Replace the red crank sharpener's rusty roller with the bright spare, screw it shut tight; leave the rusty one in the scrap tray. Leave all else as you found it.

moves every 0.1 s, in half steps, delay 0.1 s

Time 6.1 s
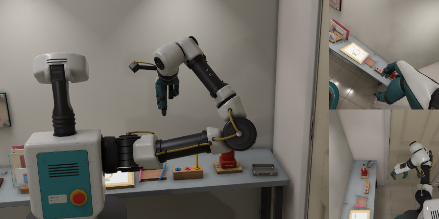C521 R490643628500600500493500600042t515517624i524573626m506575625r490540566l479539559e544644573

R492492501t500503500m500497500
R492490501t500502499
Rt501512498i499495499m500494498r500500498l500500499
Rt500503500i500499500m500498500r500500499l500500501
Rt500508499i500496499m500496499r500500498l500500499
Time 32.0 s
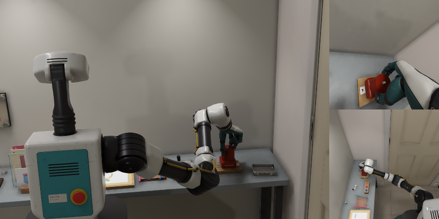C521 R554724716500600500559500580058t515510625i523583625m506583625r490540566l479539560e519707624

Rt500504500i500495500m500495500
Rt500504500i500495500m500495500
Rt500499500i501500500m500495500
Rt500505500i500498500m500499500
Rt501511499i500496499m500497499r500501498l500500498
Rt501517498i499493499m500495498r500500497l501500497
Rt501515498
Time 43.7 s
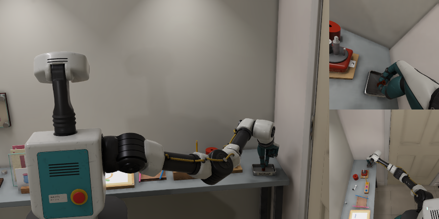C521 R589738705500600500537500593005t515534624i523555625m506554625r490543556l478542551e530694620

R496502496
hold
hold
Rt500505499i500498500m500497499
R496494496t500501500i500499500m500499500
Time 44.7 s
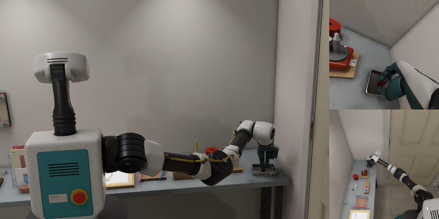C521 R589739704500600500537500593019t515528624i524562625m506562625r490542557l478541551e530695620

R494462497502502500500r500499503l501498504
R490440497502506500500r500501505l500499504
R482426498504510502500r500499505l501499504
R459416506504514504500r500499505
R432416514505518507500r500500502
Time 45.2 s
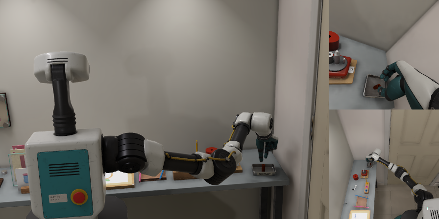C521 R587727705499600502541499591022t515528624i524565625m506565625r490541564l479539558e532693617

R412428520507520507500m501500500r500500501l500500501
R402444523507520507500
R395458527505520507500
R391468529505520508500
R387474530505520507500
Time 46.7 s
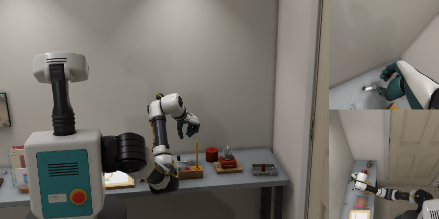C521 R508712728489597521580496560022t515528624i524565625m507565625r490540566l479539560e486716640

R391520532506518505500
R391526532505518507500
R395530533505520507500
R399542533507522507500
R407548532507522507500
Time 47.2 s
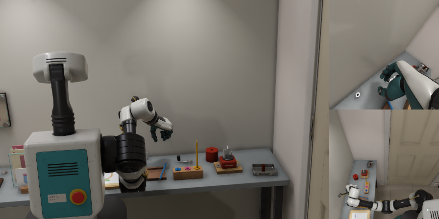C521 R481719737488595528589498546022t515528624i524565625m507565625r490540566l479539560e458717644

R427554526507520507500
R452552520506516505500
R477544512504510502500
R492532505
R498516502
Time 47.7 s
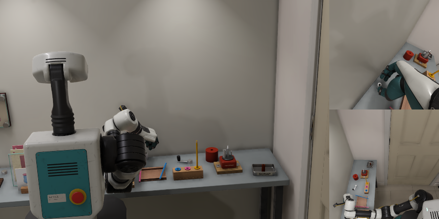C521 R467732743488594533594500533022t515528624i524565625m507565625r490540566l479539560e446716643

hold
R500496498
hold
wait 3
R498508502
R500520504
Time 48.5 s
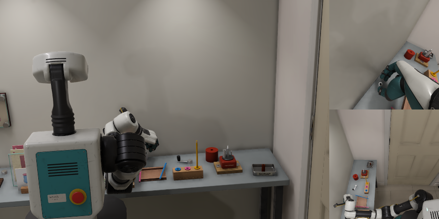C521 R467733743488593534594500533022t515528624i524565625m507565625r490540566l479539560e446716642

R500526502
R500526500
R498516498
hold
hold
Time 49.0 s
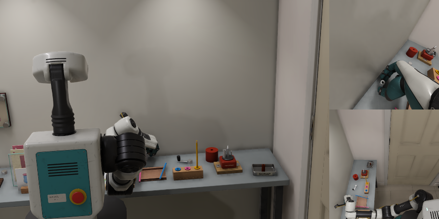C521 R468740744488593533594500533022t515528624i524565625m507565625r490540566l479539560e447718642

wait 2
Rt500505500i500495500m500495500
hold
Rt500505500i500495500m500495500
Rt500504500i500495500m500495500
Rt500504500i500495500m500495500
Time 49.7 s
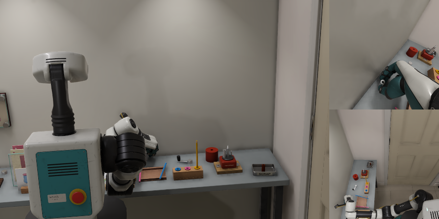C521 R468740744488593534594500533013t515533624i524561625m507561625r490540566l479539560e447718641

Rt500504500i500495500m500494500
Rt500501500i500498500m500499500
Rt500506498i499498499m499498498l500500499
Rt501511496i499496498m499496497r500500497l501500498
Rt501513495i499495497m499495497l501500497
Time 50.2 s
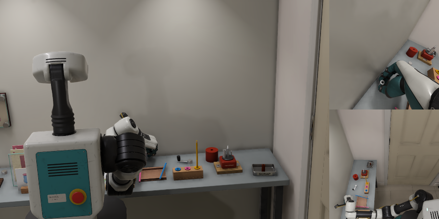C521 R468740744488593534594500533008t515534625i524557626m507557626r490540566l478539560e447718641

Ri499494498m500495498r500500497
Rt501511497m500494498r500500497l501500497
Rt501510497r500500497
Rr500500497l501501498
Ri498493498r500500497l500500498
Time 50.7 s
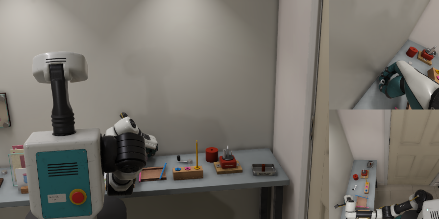C521 R468740744488593534594500533006t515536624i524557626m506557625r490540561l479539555e447718641

hold
Rr500501497l500500498
hold
R500498500
Rr499501499l500501499
hold
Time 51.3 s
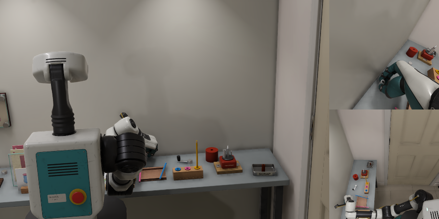C521 R468740744488593534594500533006t515536624i524557626m506556625r491541557l479539552e447718642

hold
R498486498r500502499l500501500
R500472496500498500500
R507450491500492498500
R520436484498486496500
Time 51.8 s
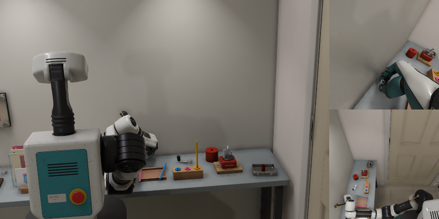C521 R468737744488594533594500534006t515536624i523557626m506556626r490543556l478541551e447717642

R540424475498480496500
R561422471497476494500
R579428469497474494500
R587436468497474494500
R595444466497474492500
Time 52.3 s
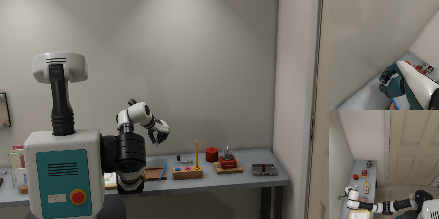C521 R482720738486595529586497551006t515536624i523557626m506556626r490543556l478541551e456718643

R597450466497474492500
R599456467497474494500
R599462467497474494500
R601466465497474494500
R603470467497474494500
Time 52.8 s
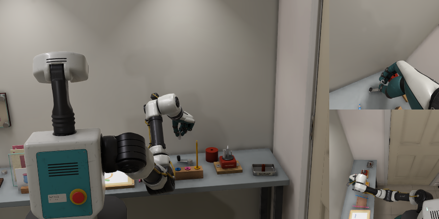C521 R507709730487596523571494570006t515536624i523557626m506556626r490543556l478541551e483717641

R603474467497474494500
R605480467497474494500
R605484467497474494500
R607488467497472492500
R603496467497470492500
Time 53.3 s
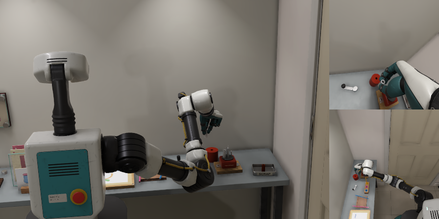C521 R534705722488598516553493584006t515536624i523557626m506556626r490543556l478541551e515707629

R601504469497470492500
R587516474497470494500
R568528480499472494500
R539534487498480496500
R515532493498488496500
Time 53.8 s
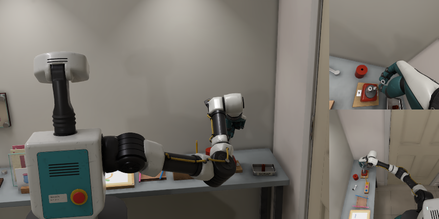C521 R557709716491599510530493595006t515536624i523557626m506556626r490543556l478541551e532694616

R500518496
R496504498
hold
hold
R498496498
R498500498502500502500
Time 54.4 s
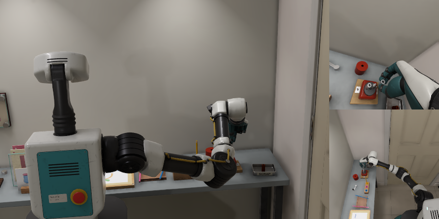C521 R558713715492599509526493596006t515536624i523557626m506556626r490543556l478541551e532694615

R500504496503500508500
R500506496505500512500
R502506496505500512500
R500508496505500512500t500510497i499493497l500501499
R500510496505502512500
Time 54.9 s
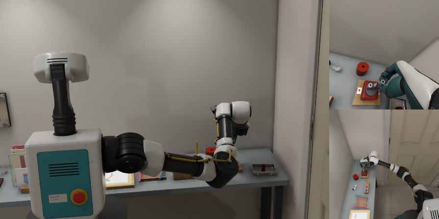C521 R558715715484598512527493596006t515536624i523557626m506556626r490543556l478541551e534693613

R500508496505502512500
R500506496503500508500
R498508496
R496510498
R496508498
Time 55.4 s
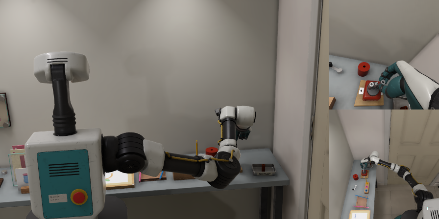C521 R558719715477596514527492596006t514536624i524556625m506556626r490543556l478542550e535692611

R498506498
R498506496
R498506496
R498506498t503511497
R498506498
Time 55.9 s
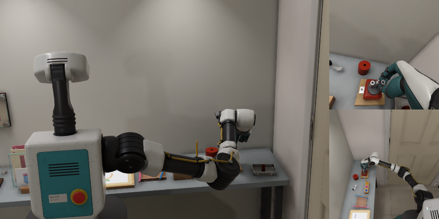C521 R558721715477596514527492596006t514536624i524556625m506556626r490543556l478542550e535693611

R496506498
R496506496
R498506496
R498506498
R498506498
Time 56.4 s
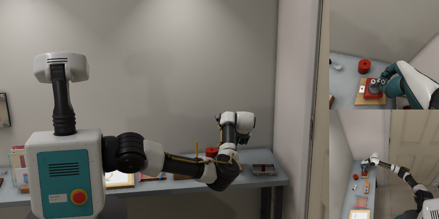C521 R558724715477596514527492596006t515536624i524557625m506556626r490543556l478542550e534694610

R496504498
hold
hold
R498496496t501510497
R498494496t500505499i499497499m500498499
Rt500499500i500501500m500501500
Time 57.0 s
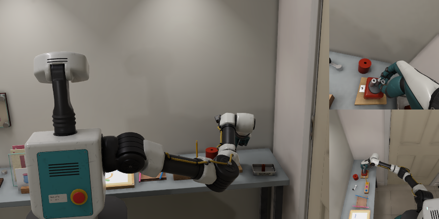C521 R558725715477596514527492596006t515536624i524557625m506556626r490543556l478542550e534695610

Rt500497500i500502500m500502500
Rt500496500i500504500m500504500
Rt500489500i500511500m500512500r500498502l500499502
R498492498t500479500i500524499m500524499r500499504l500499503
R498480498t500475500i500526500m500525500r500498507l501498506
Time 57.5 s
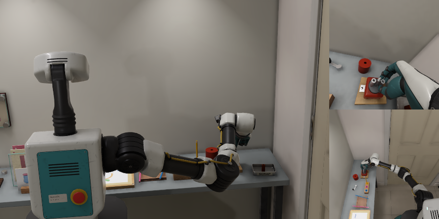C521 R558725715477596514527492596017t515531625i524562625m506562626r490543556l478542551e534695610

R498464498i500518500l501499503
R496454498m500508500r500500504l501498504
R496452498r500500502l501499503
R494462501498506498500r500500502
R489472507496514496500l500500502
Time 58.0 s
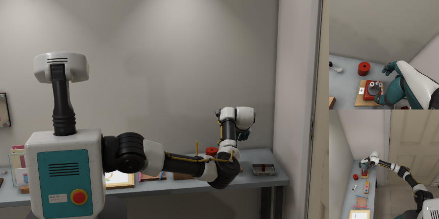C521 R558718715477596514527492596067t515506625i524588626m506588626r490541564l479539557e535692611

R480480520493522493500r500500502
R471480534491528491500r500499501
R460486543489532491500r500499501
R456494548487534491500
R453504550487534489500
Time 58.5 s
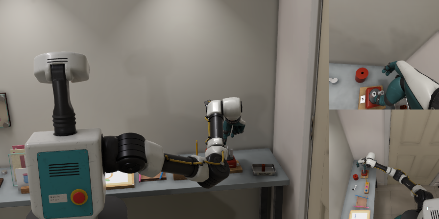C521 R553713722485598512545496589067t515506625i524588626m506588626r490540566l479539559e525699623

R453512552489534489500
R455522550489534489500
R458534546487532489500
R464548539489530489500
R471558528491526491500
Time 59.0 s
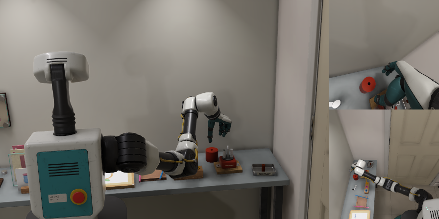C521 R543718734495600505569500572067t515506625i524588626m506588626r490540566l479539559e501702645

R483554515495518493500
R492542503496510496500
R498520498
hold
R498498498
